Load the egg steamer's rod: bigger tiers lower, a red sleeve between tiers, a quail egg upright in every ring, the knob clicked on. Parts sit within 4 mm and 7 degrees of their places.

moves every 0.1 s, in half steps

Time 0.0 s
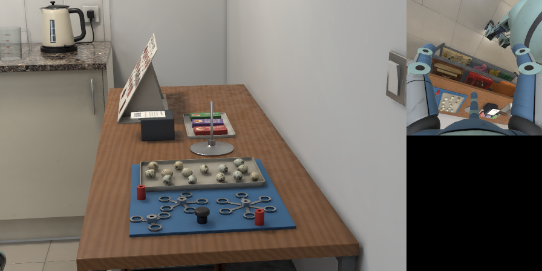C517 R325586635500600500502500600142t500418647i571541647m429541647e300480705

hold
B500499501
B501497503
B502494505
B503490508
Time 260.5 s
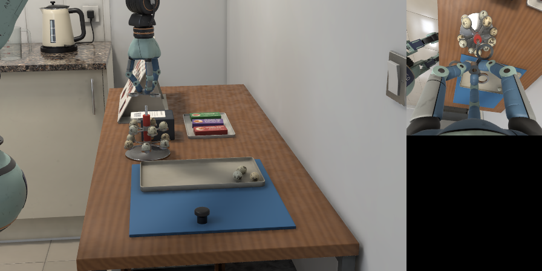C517 R453603702500600499599500484018t500484646i515509646m485509646e397497653

R494516548
R499520524502498499500
R499514510
hold
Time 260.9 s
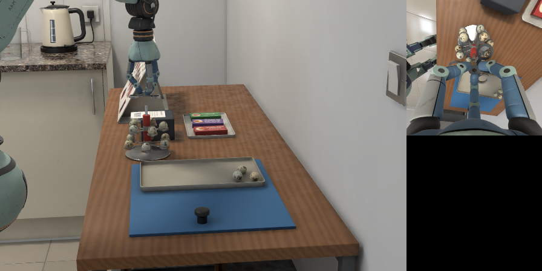C517 R453606709500600499599500486018t500484646i515509646m485509646e398500657

hold
hold
hold
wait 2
R500512500501500502500
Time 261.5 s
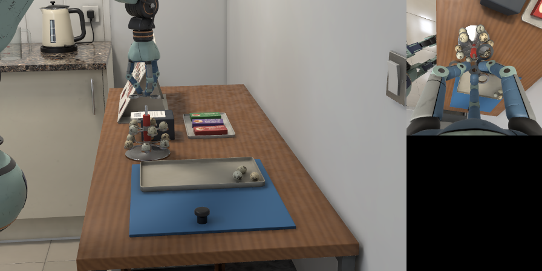C517 R453606709500600500599500486018t500484646i515509646m485509646e398500657

R502526499
R502532499499500503500
R500528500
R500524500
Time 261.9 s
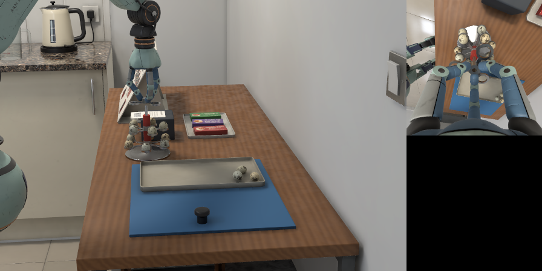C517 R453612709499600500599501486018t500484646i515509646m485509646e401502659

R500524500
R500526500
R500530500
R500528500
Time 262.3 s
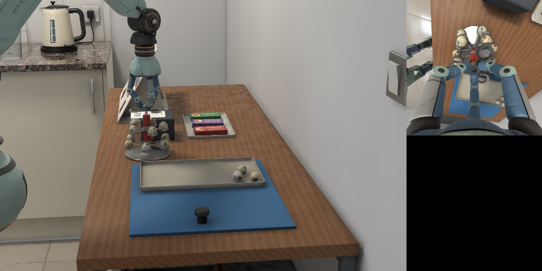C517 R453618709499600500599501486018t500484646i515509646m485509646e402505660

R500520500t500509496i490495495m510494495
R500510500t500503499i496498499m504498499
Rt500499500i501500500m499500500
Rt500497500i503501500m497501500
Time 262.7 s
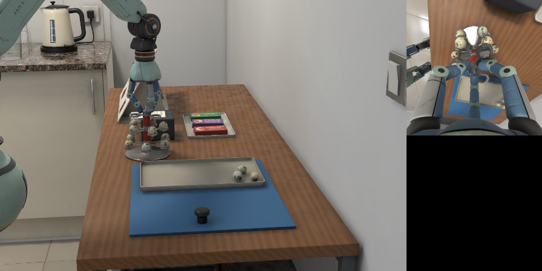C517 R453621709499600500599501486020t500483647i516509647m484509647e403506661

Rt500495499i504502499m496502499
Rt500492500i507504500m494504500
Rt500494500i504503500m496503500
Rt500497500
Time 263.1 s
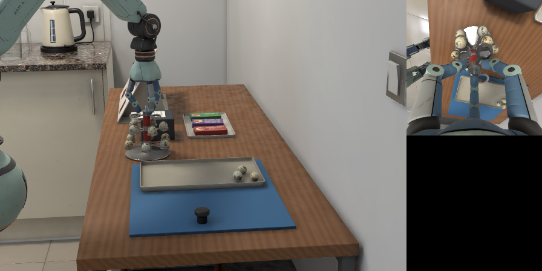C517 R453621709499600500599501486031t500476647i521512646m480512647e403506661

Rm499500500
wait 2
R500484500
R500464500
R502450499
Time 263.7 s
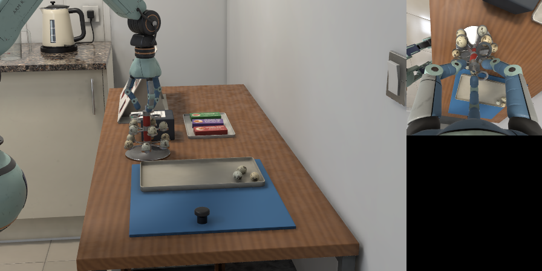C517 R453617709499600500599501486034t500475646i521513646m479512647e402504660

R506448494500502500500
R520456483500508500500
R536470466500514500500
R556486447500520500500
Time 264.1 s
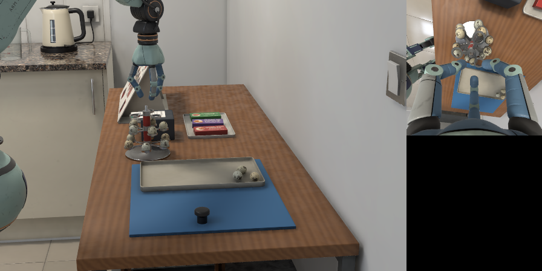C517 R457608705499600500598501481034t500475646i521513646m478512647e401501656

R575498431501528497500
R584506420500536496500
R590512414500542496500
R591520411500546496500
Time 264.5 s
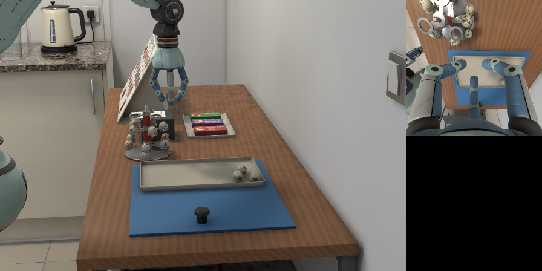C517 R474608687501600501590500456034t500475646i521513646m478512647e408503650

R592526413500548496500
R590530414500548496500
R589536415500548496500
R587542416499548494500
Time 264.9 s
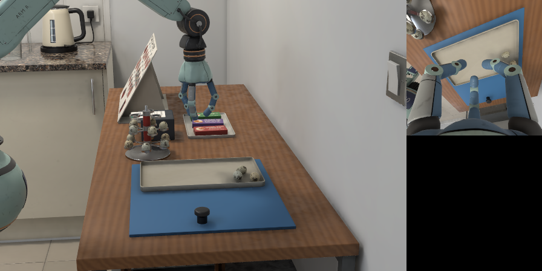C517 R493615668503600500568498427034t500475646i521513646m478512647e420510644

R584548420500546493500
R582558424500542493500
R575568431500538496500
R556572449500530496500
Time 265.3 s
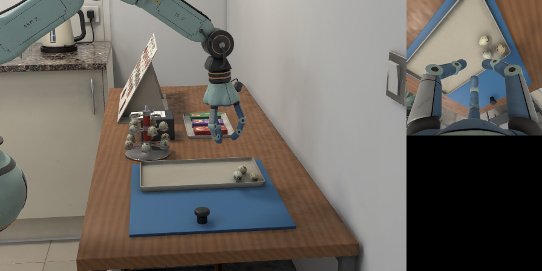C517 R511627651506600498541496409034t500475646i521513646m478512647e432523638

R538572467500522496500
R521558485500514496500
R509540495
R503520501
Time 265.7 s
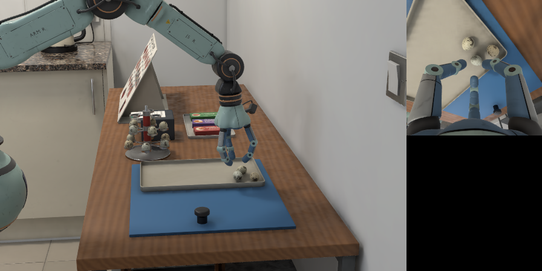C517 R516639646508600497530495405034t500475646i521513646m478512647e438533636

hold
R500500500500500500500
hold
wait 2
R500516507
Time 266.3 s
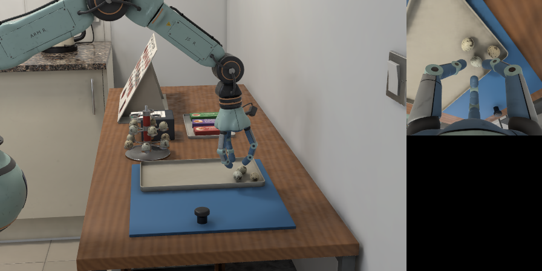C517 R516640646508600497530495405034t500475646i521513646m478512647e438533636

R500530512500502500500
R501534509
R500528504
R497522502
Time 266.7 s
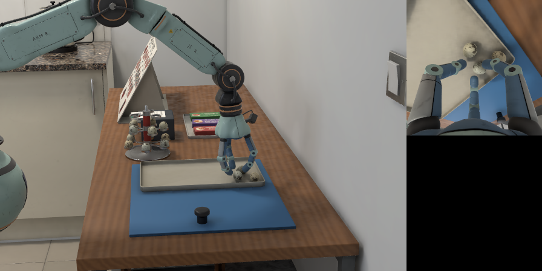C517 R517646648508600497529495405034t500475646i521513646m478512647e440537638

R496518500
R497510499
Rt500505500i496497500m504498500
R500498500i492495500
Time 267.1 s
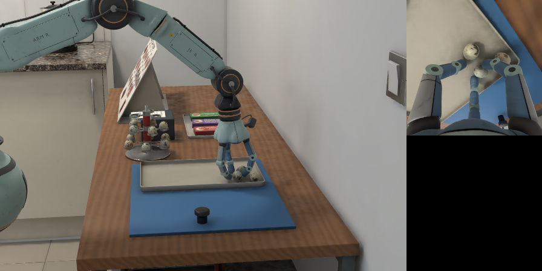C517 R516649648508600497529495405032t500476646i521512646m479512647e440538638

Rt500505500i497498500m504497500
R500498500t500505500i501501500m501500500
Rt500501500i498500499m502499499
Rt500502499i494497498m506498498
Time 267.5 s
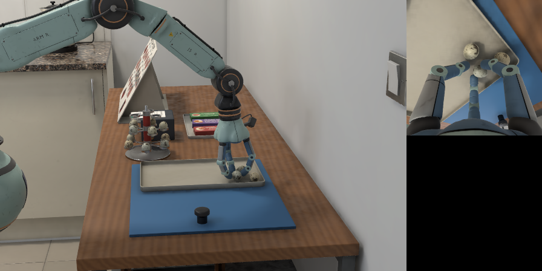C517 R516649648508600497529495405026t500482646i520511647m481511647e440538638

hold
Ri494497498m506497498
R500498500
R500492500
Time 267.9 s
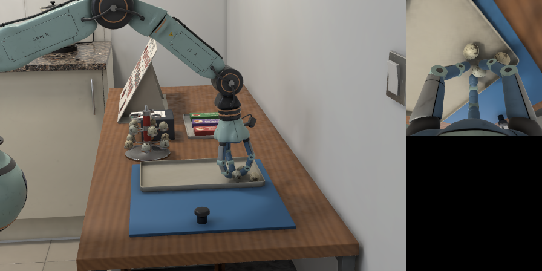C517 R516649648508600497529495405022t500483646i518508646m481509647e440538638

R500486500m505499498
R500484500
R500486500
R500490500
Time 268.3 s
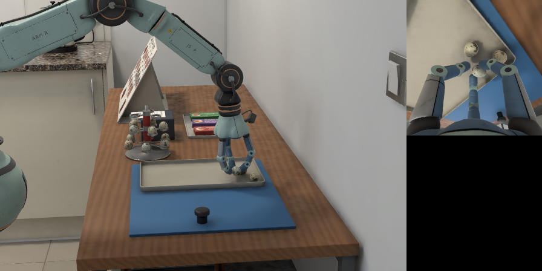C517 R516646648508600497529495405022t500483646i518508646m482508646e439536638

hold
hold
hold
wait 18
R500482500501500502500
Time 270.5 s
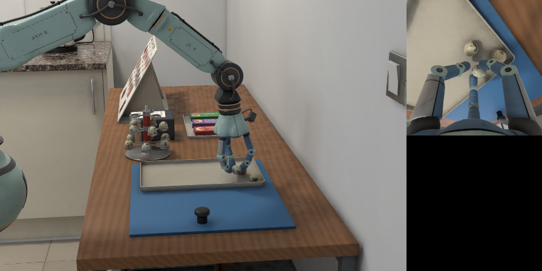C517 R516645648508600497529495405022t500483646i518508646m482508646e439536638

R494462501503500505500
R477442505508498516500
R456430508513496529500
R434422519521492539500
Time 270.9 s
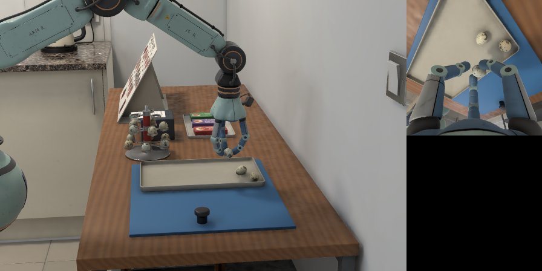C517 R511633649497600503531504405022t500483646i518508646m481508646e437531636

R414426532531488547500
R406434546540484553500
R408444557547482553500
R415454569553480552500
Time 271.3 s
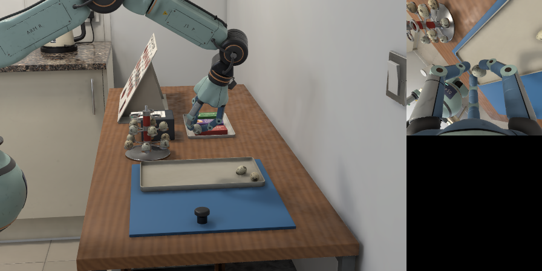C517 R488617662457585531533547418022t500483646i518508646m481508646e436528633

R423462578557480550500
R430472588561480545500
R438476597565480540500
R446484606566482535500
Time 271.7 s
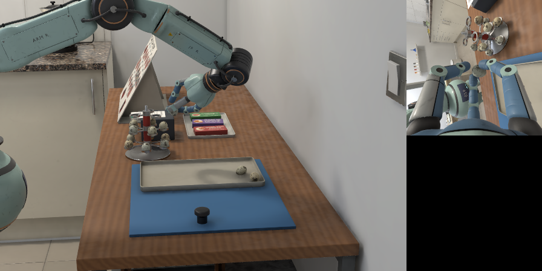C517 R474610682430548553523585453022t500483646i518508646m481508646e441539636

R452492612564484531500
R460500602552488524500
R468510585541492517500
R474518556525498510500
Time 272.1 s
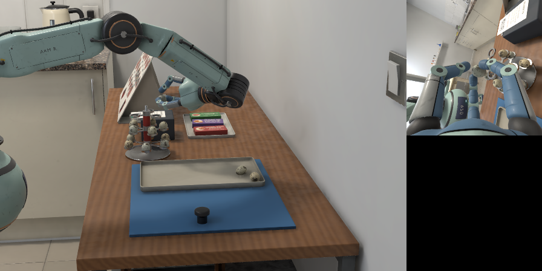C517 R466610702420518558512598487022t500483646i518508646m481508646e443555645

R478520533513500506500
R487512513
hold
hold
hold
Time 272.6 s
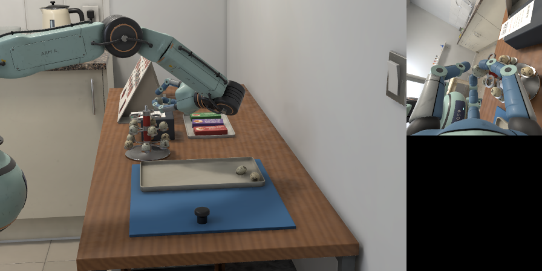C517 R463612705420514558511599491022t500483646i518508646m481508646e443557648

hold
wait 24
R497510495
R493520488500502500500
R491524485
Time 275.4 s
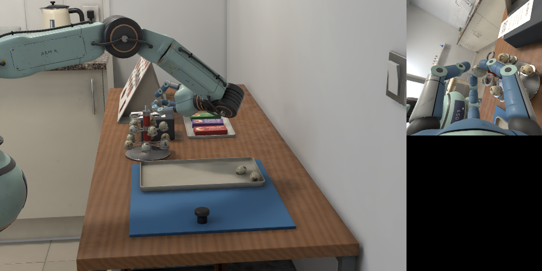C517 R463614704420514559511599491022t500483646i518508646m481508646e443557647

R492522486
R495522491
R498518497
R500516500
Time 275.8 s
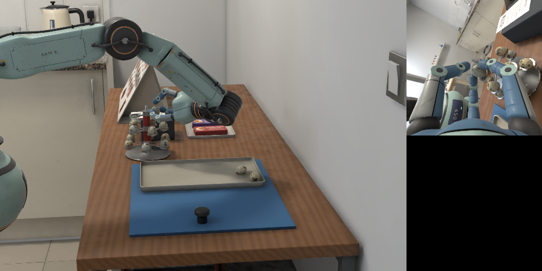C517 R461618702421514559510599491022t500483646i518508646m481508646e444559646

R500514500
hold
hold
Rt500497500i497501499m502501499
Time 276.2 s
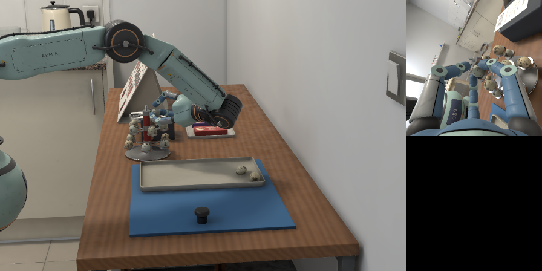C517 R462620702421514559511599491022t500483646i518508646m482508646e444560646

Rt500492501i503504500m497504500
Rt500489501i507506500m494506500
Ri507506500m494505500
hold
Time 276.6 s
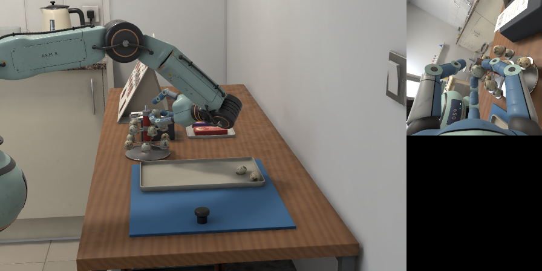C517 R461620702421514559511599491035t500474646i522512646m478512646e444560646

hold
hold
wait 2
R495502491500510500500
R487502482502522499500
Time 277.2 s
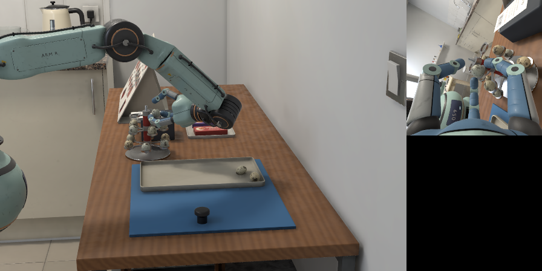C517 R461620701422514561510599491042t500471647i526515646m475514646e444558646

R480500475503534501500
R474500474503544501500i499500500
R471500476503550501500
R467500480503552501500
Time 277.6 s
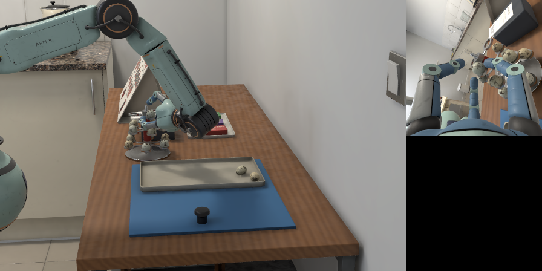C517 R457620697445511583507599491042t500471647i525515646m475514646e441542638

R463502485503552501500
R460502492503552501500
R458502497501552502500
R457502503501550502500
